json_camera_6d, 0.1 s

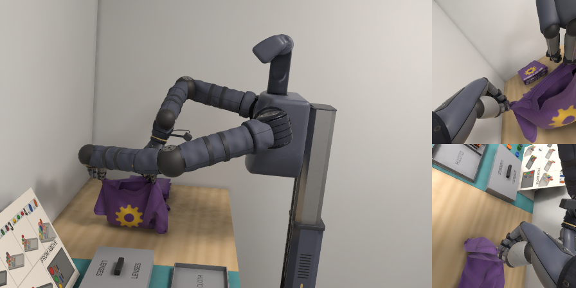R -227 122 1780, -9 77 63, -45 54 -72, 0, tips 15 38 125, 20 52 126, 4 48 126, -13 47 122, -28 49 109. L -412 119 1791, -10 76 64, 2 64 -76, 0, tips 14 -45 125, 19 -56 127, 4 -45 124, -13 -47 121, -28 -49 110. Base. Camera 1536, 9 -97 -21
{"right": {"position": [-0.227, 0.122, 1.780], "rotation": [0.890, 0.347, -0.297, -0.448, 0.536, -0.715], "gripper": 0.000, "thumb": [0.015, 0.038, 0.125], "index": [0.020, 0.052, 0.126], "middle": [0.004, 0.048, 0.126], "ring": [-0.013, 0.047, 0.122], "little": [-0.028, 0.049, 0.109]}, "left": {"position": [-0.412, 0.119, 1.791], "rotation": [0.995, 0.059, 0.080, 0.024, 0.644, -0.765], "gripper": 0.000, "thumb": [0.014, -0.045, 0.125], "index": [0.019, -0.056, 0.127], "middle": [0.004, -0.045, 0.124], "ring": [-0.013, -0.047, 0.121], "little": [-0.028, -0.049, 0.110]}, "base": [0.000, 0.000, 0.000]}

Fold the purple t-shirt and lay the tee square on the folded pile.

{"right": {"position": [-0.229, 0.145, 1.763], "rotation": [0.891, 0.334, -0.307, -0.445, 0.510, -0.736], "gripper": 0.000, "thumb": [0.018, 0.060, 0.116], "index": [0.020, 0.040, 0.120], "middle": [0.005, 0.041, 0.122], "ring": [-0.013, 0.047, 0.122], "little": [-0.028, 0.050, 0.109]}, "left": {"position": [-0.414, 0.141, 1.775], "rotation": [0.995, 0.060, 0.081, 0.027, 0.615, -0.788], "gripper": 0.000, "thumb": [0.017, -0.066, 0.116], "index": [0.019, -0.038, 0.120], "middle": [0.004, -0.041, 0.122], "ring": [-0.013, -0.047, 0.121], "little": [-0.028, -0.049, 0.110]}, "base": [0.000, 0.000, 0.000]}
